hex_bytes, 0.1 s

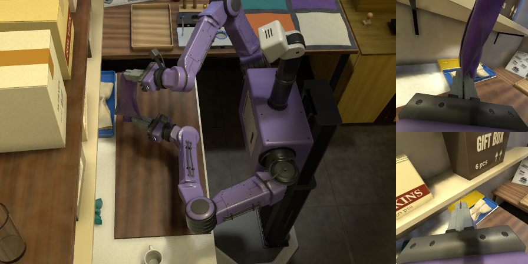R -162 1190 1089, -84 38 39, 43 0 90, 2. L -146 1399 1061, -89 10 44, 44 0 90, 7. Base. Camera 1540, 5 81 59, 100 -6 0

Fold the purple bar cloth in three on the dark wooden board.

7FA81D80D87C7CB7B7F648027E87F57EF7AD879F37800800800
